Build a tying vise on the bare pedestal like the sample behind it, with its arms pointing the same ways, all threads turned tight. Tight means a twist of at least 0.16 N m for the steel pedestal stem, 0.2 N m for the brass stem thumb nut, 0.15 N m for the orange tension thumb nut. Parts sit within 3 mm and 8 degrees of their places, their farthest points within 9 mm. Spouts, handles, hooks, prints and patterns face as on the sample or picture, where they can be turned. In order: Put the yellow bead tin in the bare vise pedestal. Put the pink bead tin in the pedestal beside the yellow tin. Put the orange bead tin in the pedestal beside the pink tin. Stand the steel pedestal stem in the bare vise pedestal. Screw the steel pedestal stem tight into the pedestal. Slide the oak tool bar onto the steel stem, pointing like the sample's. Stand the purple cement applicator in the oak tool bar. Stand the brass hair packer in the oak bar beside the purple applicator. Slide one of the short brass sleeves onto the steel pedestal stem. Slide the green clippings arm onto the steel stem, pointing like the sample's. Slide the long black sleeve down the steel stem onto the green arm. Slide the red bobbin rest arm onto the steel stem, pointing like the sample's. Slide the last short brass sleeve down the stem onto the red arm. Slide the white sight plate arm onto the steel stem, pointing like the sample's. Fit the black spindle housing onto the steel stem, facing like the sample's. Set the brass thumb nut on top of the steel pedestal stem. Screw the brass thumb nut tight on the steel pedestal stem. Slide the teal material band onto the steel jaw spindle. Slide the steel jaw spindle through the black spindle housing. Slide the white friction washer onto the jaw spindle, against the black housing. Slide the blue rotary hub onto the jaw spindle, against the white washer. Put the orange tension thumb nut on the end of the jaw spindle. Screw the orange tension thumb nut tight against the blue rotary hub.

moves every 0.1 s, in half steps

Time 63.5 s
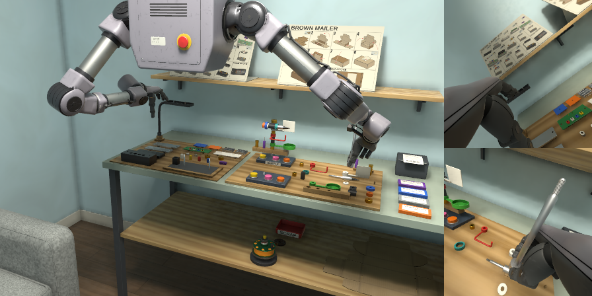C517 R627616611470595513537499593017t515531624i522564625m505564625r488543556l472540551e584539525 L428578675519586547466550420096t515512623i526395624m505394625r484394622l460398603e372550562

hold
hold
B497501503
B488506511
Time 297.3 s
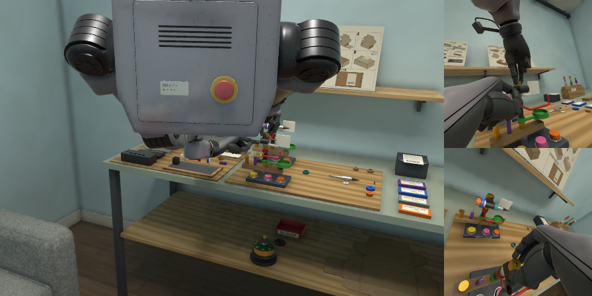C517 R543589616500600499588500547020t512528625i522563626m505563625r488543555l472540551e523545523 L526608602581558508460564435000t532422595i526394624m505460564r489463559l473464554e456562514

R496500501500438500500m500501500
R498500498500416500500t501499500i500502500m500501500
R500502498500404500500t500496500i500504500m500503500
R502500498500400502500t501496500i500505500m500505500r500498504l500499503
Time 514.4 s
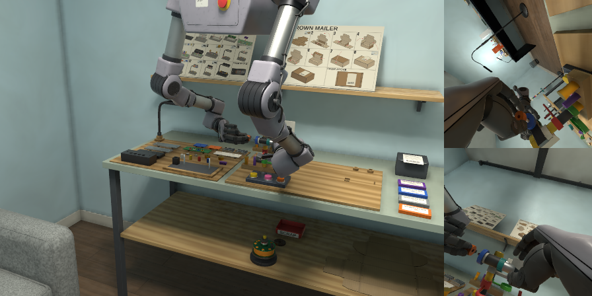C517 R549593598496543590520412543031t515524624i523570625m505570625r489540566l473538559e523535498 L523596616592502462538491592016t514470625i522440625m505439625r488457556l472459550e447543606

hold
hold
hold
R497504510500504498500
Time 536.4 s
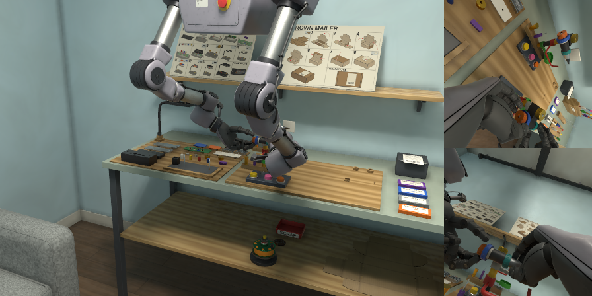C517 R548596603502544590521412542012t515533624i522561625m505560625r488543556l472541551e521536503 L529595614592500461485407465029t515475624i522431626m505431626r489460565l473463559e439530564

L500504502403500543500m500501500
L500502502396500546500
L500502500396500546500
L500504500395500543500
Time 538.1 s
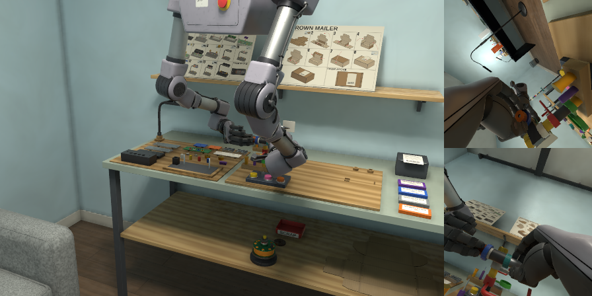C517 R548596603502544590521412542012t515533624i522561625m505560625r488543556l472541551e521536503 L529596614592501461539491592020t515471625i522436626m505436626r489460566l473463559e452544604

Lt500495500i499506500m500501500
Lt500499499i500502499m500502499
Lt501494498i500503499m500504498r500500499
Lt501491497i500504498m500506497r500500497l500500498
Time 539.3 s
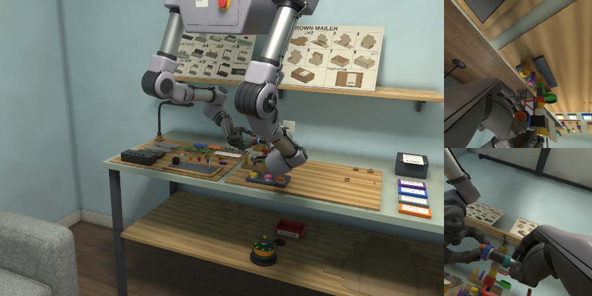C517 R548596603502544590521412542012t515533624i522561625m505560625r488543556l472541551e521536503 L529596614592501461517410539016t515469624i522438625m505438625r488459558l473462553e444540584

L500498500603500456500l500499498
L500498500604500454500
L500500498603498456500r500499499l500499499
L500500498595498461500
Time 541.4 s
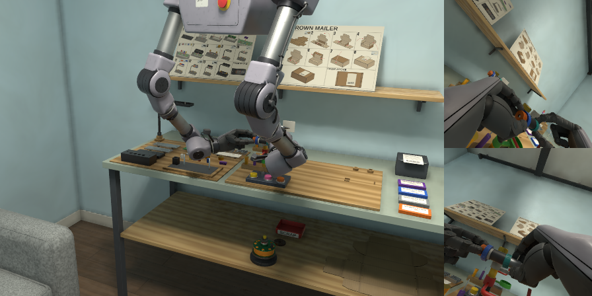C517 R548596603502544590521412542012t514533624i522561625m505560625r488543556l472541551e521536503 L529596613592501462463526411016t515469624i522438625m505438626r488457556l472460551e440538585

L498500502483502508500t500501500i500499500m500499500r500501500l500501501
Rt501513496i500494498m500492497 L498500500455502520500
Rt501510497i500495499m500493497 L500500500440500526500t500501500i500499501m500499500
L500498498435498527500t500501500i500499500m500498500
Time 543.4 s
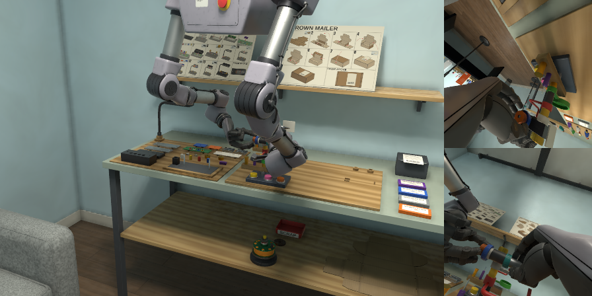C517 R548596603502544590521412543012t515533624i522561625m505560625r488543556l472541551e521536503 L529596613592501462533449579028t515475624i522431626m505432626r489460566l473462559e447543595

L498500502421500531500
L498500502444500522500
L500500500472502512500
L500500500
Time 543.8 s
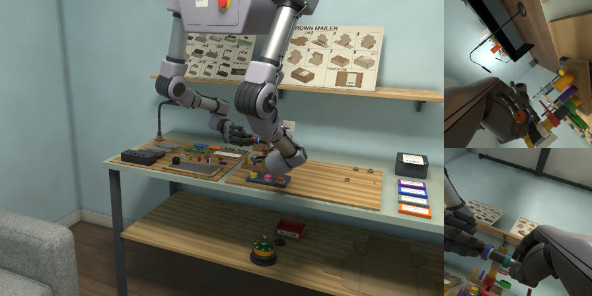C517 R548596603502544590521412543012t515533624i522561625m505560625r488543556l472541551e521536503 L529596614592501461539491592028t515475624i522431626m505432626r489460566l473462559e452544604

hold
hold
L502500500500498498500t500497500i500504500m500504500
Lt500495500i499506500m500506500
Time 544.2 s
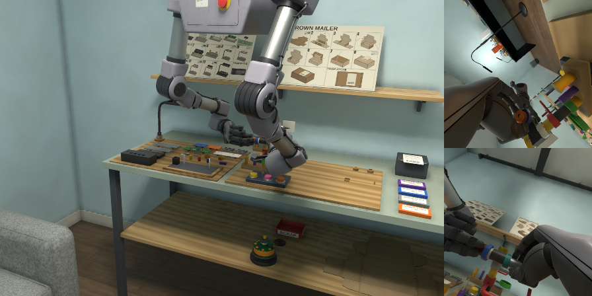C517 R548596603502544590521412543012t515533624i522561625m505560625r488543556l472541551e521536503 L529596614592501461539491592027t515474624i522432626m505432626r489460566l473462559e452544605

Lt500495500m500506500
Lt500496500i499506500m500506499
Lt500496500i499506500m500501499
Lt500498499i500502499m500503499
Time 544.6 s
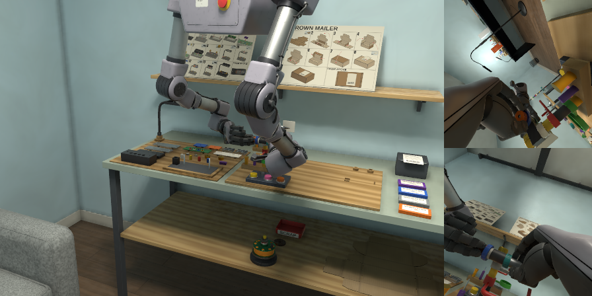C517 R548596603502544590521412543012t515533624i522561625m505560625r488543556l472541551e521536503 L529597614592500461538491592018t515471625i522438626m505437626r489460566l473462559e452544604

Lt501493498i500503498m500504498r500500498l500500499
L502500500506500499500t501492497m500505498r500500497l500500497
L502500500528500488500i500504499r500500497
L500500500556500476500i500505499r500500497l500500498
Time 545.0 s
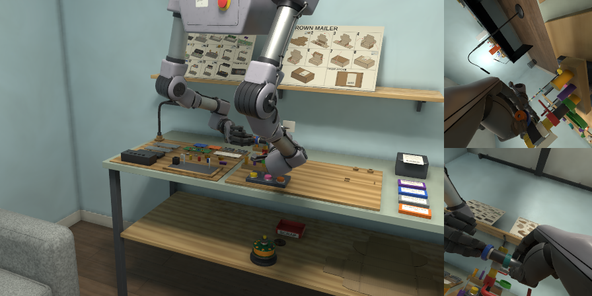C517 R548596603502544590521412542012t515533624i522561625m505560625r488543556l472541551e521536503 L529596614592500461538483591017t515469624i522438625m505438625r489460563l473462557e452544603

L500500500582500467500r500500497l500500498
L500498500595500461500m500505499r500500497l500500498
L500498500601500458500t500491498r500500497l500500498
L500498500601500456500t500490497i500506498m500505498r500499497l500499498
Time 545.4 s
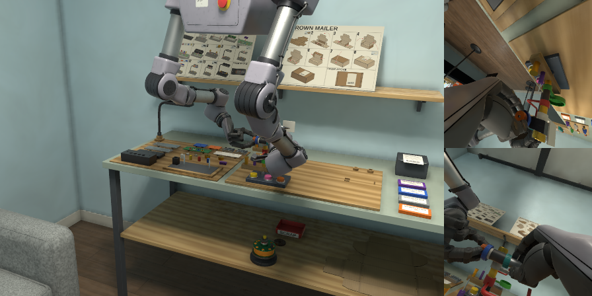C517 R548596603502544590521412542012t515533624i522561625m505560625r488543556l472541551e521536503 L529596614592500461525423559016t516470624i522438625m505439626r489460560l473462554e445541587

L500498500601500458500t500489497l500499498
L500498500601498458500m500505498r500499498l500499498
L500498498603498456500r500499498l500499498
L500500498601498456500t499489497
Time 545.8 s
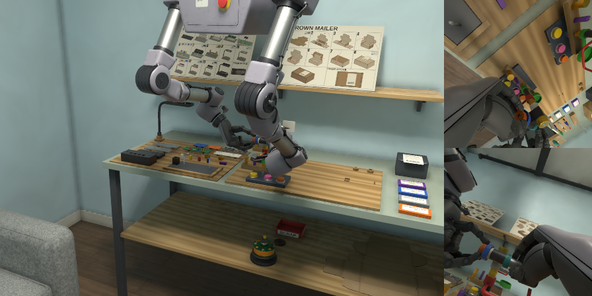C517 R548596603502544590521412542012t515533624i522561625m505560625r488543556l472541551e521536503 L529596614592500461496401491016t516469624i522438625m505439625r488459557l472461552e441533568

L500500498595498461500
L500500498584498464500
L500500498576500466500
L498502498567500471500
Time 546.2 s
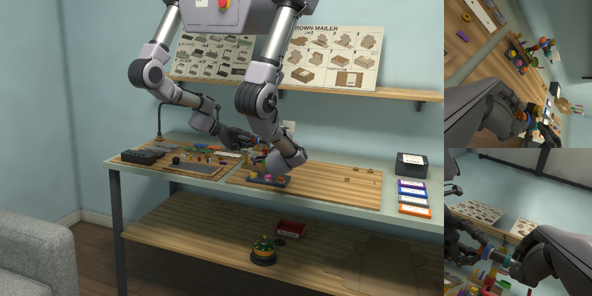C517 R548596603502544590521412542012t515533624i522561625m505560625r488543556l472541551e521536503 L529595613592500461472429435016t515469624i522438625m505438625r488458556l472461551e437529564

L500502498563500473500
L500502498558500474500
L500502498560500474500
Rt501513496i500495499m500492497 L500500498563500473500
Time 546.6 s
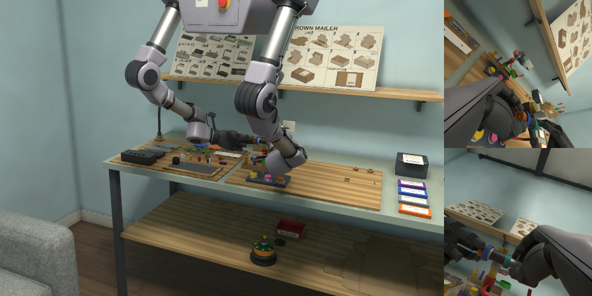C517 R548596603502544590521412542012t514533624i522561625m505560625r488543556l472541551e521536503 L529596613592500461463470412016t515469624i522438625m505438625r488458556l472461551e433532574

Rt501515495i500493498m500491496 L500500500565500473500
Rt501516495i500493498 L500500500563500473500
L500500500560500474500
Rt501511497i500495499m500493497 L500500500541500482500
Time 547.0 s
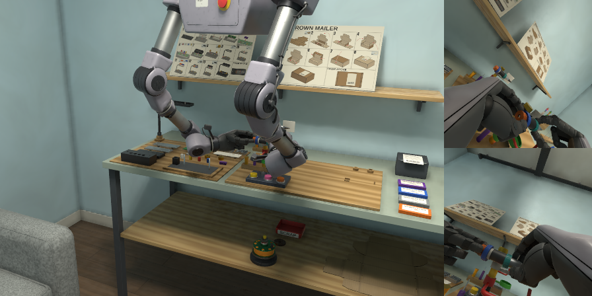C517 R548596603502544590521412542012t514533624i522561625m505560625r488543556l472541551e521536503 L529596613592501462462517409016t515469624i522438625m505438626r488458556l472461551e438537583

Rt501510497
Rt501512496i500494498m500492497 L500500500505502497500
Rt501514496i500493498
Rt501516495m500491496 Lt499494499i500504499m500504499r500499500l500499500
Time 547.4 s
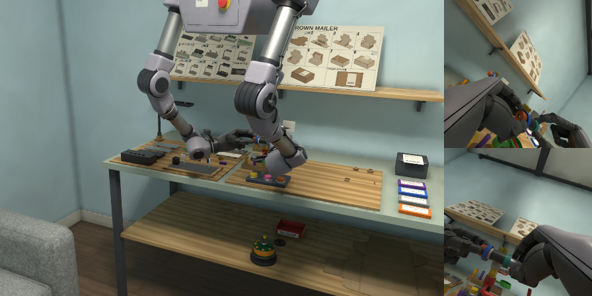C517 R548596603502544590521412542012t515533624i522561625m505560625r488543556l472541551e521536503 L529596613592500462463526411016t515469624i522438625m505438626r488458556l472461551e440539585

Ri500493498
Rt501514496i500493498 Lt500497499i500501499m500502499
Rt501510497i500495498m500493497 L498500500498500502500t500499500i500499500m500500499r500501500l500501500
Rt501512496i500494498m500492497 L498500500476500511500t500500499m500499500
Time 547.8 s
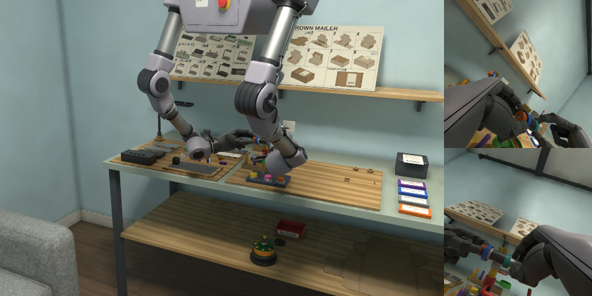C517 R548596603502544590521412542012t514533624i522561625m505560625r488543556l472541551e521536503 L529596613592500462463526411018t515470624i522438625m505438626r488458556l472460551e440538585

Rt501514495i500493498m500491496 L498502500450500521500i500499500m500499500
Rt501513496i500494498m500492496 L500500500438500525500t500501500i500499500m500499500
Rt500510497i500495499m500493497 L500500500437500527500t500502500i500498500m500498500
L500498500437500527500t500504500i500496500m500496500
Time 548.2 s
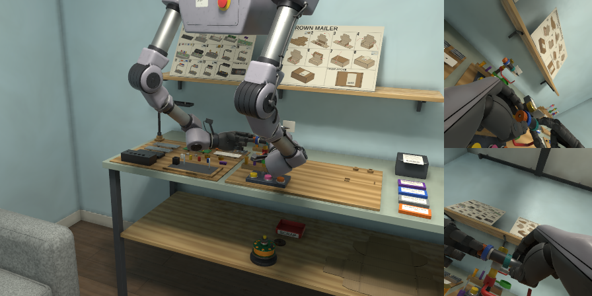C517 R548596603502544590521412542012t515533624i522561625m505560625r488543556l472541551e521536503 L529596613592500461461483409021t515472624i522436625m505436626r488458556l472461551e433533577

L500498500437498527500t500502500m500497500
Ri500495498 L502498502440498526500i500498500r500500501
L502500502440498526500i500499500m500498500r500501505l500501504
L500500502437500527500r500502506
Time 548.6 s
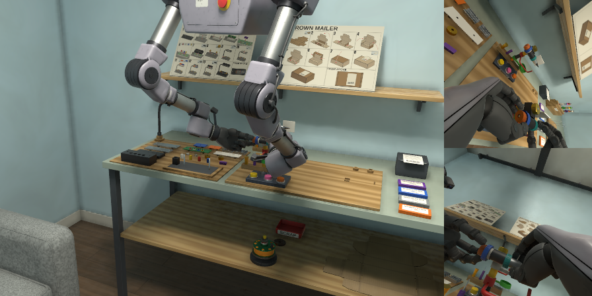C517 R548596603502544590521412542012t514533624i522561625m505560625r488543556l472541551e521536503 L529595613592500461469440427026t515474624i522432625m505433626r488459558l473461552e435529567

L500502502429498530500t500501501r500502506l500501505
L500502502422498535500r500500505l500501505
L502502502414500538500
L500504502403500541500r500499502
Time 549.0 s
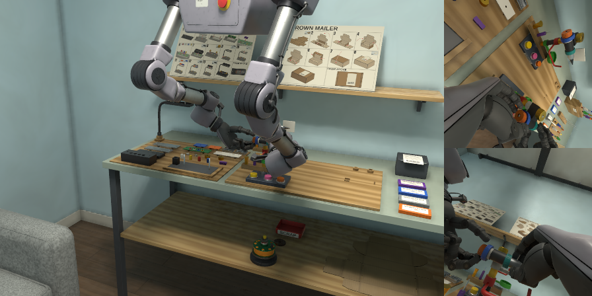C517 R548596603502544590521412543012t514533624i522561625m505560625r488543556l472541551e521536503 L529596613592500461488405471028t515475625i522432625m505431626r489460565l473463559e440531565

L500504502399500542500r500500501l500500501
L500504500397500544500
L500502500397502544500
L500502500395502543500
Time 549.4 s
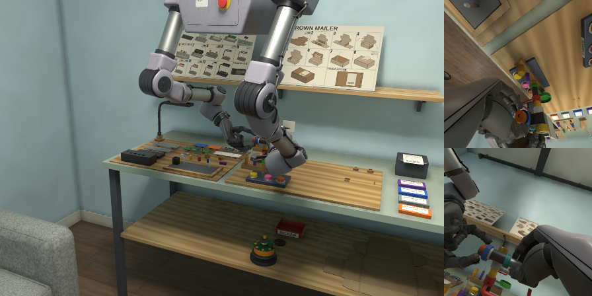C517 R548596603502544590521412543012t514533624i522561625m505560625r488543556l472541551e521536503 L529596614593500463517411542028t515475625i522432625m505431626r489460566l473463559e443539581

L498502502397502544500
L498502502397502544500
L500500502408502537500
L500500500425502528500
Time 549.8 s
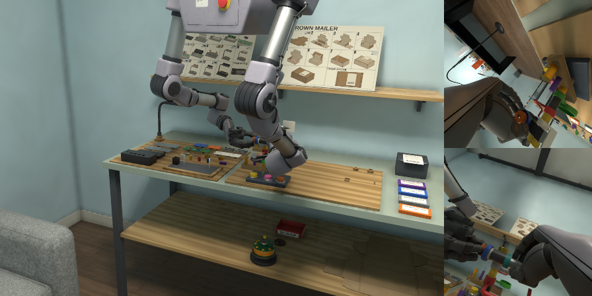C517 R548596603502544590521412543012t514533624i522561625m505560625r488543556l472541551e521536503 L529597614592501462536468587028t515475625i522432625m505431626r489460566l473463559e449544600

L498500500451500517500
L498500502478500509500
hold
hold
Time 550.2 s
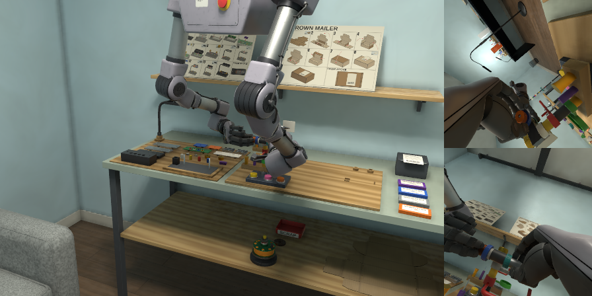C517 R548596603502544590521412542012t514533624i522561625m505560625r488543556l472541551e521536503 L529597614592501462538491592028t515475625i522432625m505431626r489460566l473463559e452544604

hold
hold
L502500498
hold
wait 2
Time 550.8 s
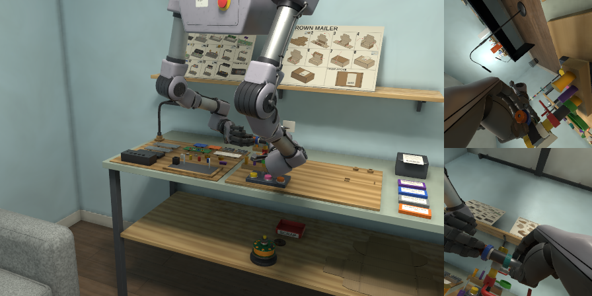C517 R548596603502544590521412542012t514533624i522561625m505560625r488543556l472541551e521536503 L529597613592501462538490592028t515475625i522432625m505431626r489460566l473463559e452544604

L502500500498500500500t500496500i500502500m500503500
Lt500493500i500505500m500506500
Lm500506500
Lt500494500i500505500
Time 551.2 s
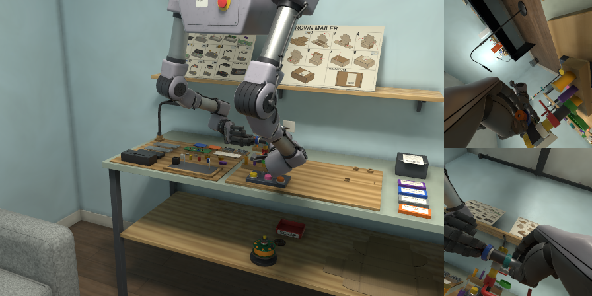C517 R548596603502544590521412542012t514533624i522561625m505560625r488543556l472541551e521536503 L529597613592500462538491592019t515470625i522436625m505435626r489460566l473463559e453544604

Lt500499499i499505500m500501499
Lt501495498i500502499m500504498
Lt501487496i500505498m500508497r500500499l500500498
L500498500504500499500t502483495i500506497m500508497r500500497
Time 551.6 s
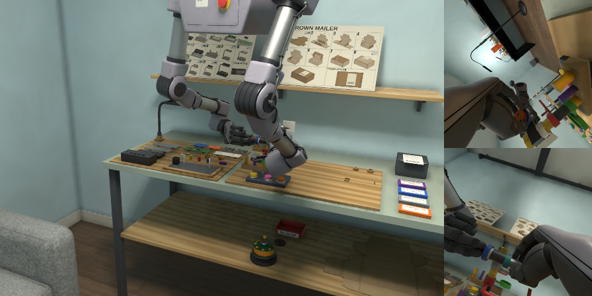C517 R548596603502544590521412543012t514533624i522561625m505560625r488543556l472541551e521536503 L529596613592500462538491592016t515469624i522437625m505437625r489460565l473462558e453544604

L500498500528500490500i499507498l500500497
L500500500556500478500r500500497
L500500500582500465500i499508498m500508497r500500497l500500498
L500500500595500459500t501484495i499509497l500500498
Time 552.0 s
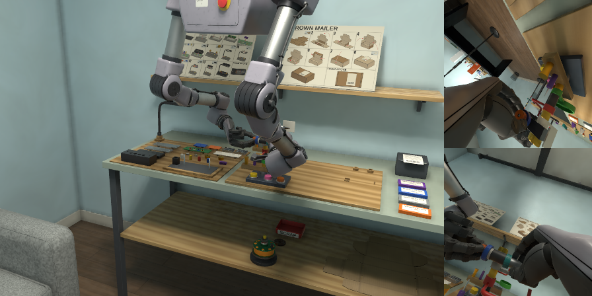C517 R548596603502544590521412542012t514533624i522561625m505560625r488543556l472541551e521536503 L529596614592500461533446578016t516468624i522437625m505437625r489460561l473462556e448543597

L500498500599500458500t501483495m500509497r500500497l500500498
L500498500603500458500t501481494i499510497l500499498
L500498500601500458500t501480493m500509496r500499497l500499498
L500498498601500458500l500499498
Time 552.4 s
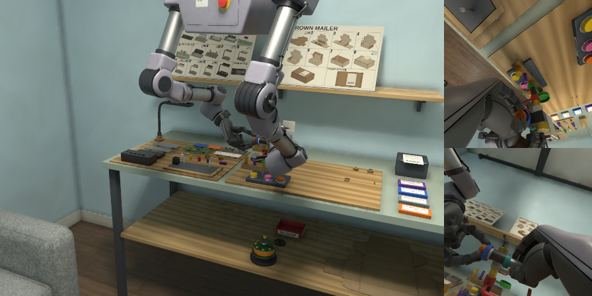C517 R548596603502544590521412542012t514533624i522561625m505560625r488543556l472541551e521536503 L529596614592500460508402519015t515468624i522437625m505438625r488459558l473462553e443537577

L500500498603498456500l500499498
L500500498601498456500r500499499
L500500498593498461500
Rt502510497i500495499 L500500498584498464500
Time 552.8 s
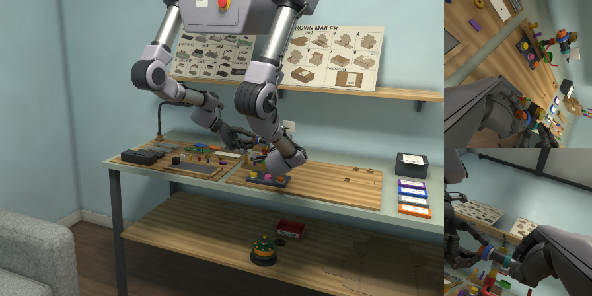C517 R548596603502544590521412542012t514533624i522561625m505560625r488543556l472541551e521536503 L530596613592500461480415452015t516467624i522437625m505438625r488458556l472461551e440530564

L500500498578498467500
L500500498569500472500
Rt501512496i500494498m500492496 L500500498562500475500
Rt501511497m500492497 L500500498560500474500
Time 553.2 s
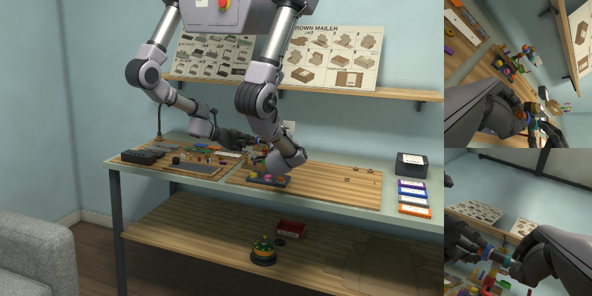C517 R548596603502544590521412542012t515533624i522561625m505560625r488543556l472541551e521536503 L529596613592501461466453419015t516467624i522437625m505438625r488458556l472461551e434530568

Rt501513496i500494498 L500500498563502473500t499484495i499509497m500508497r500499499l500499499
Rt501515495i500493498m500491496 L502500500565502473500t499482494i499511497m500509497
Rt502516495i500493498 L502500500565500471500t500481493i499511496
Ri500493498 L500500500563500473500
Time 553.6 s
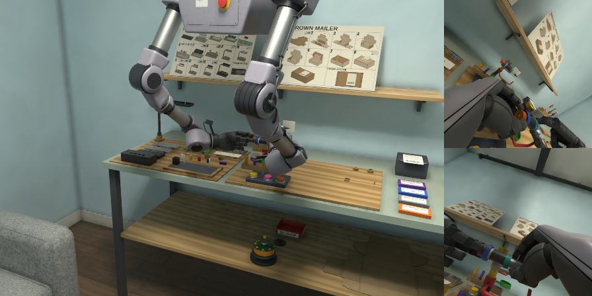C517 R548596603502544590521412542012t515533624i522561625m505560625r488543556l472541551e521536503 L529596613592501461461500408015t515468624i522438625m505438626r488457555l472460551e435534578

Ri500493498 L502500500560500474500
L502500500541500482500
hold
hold
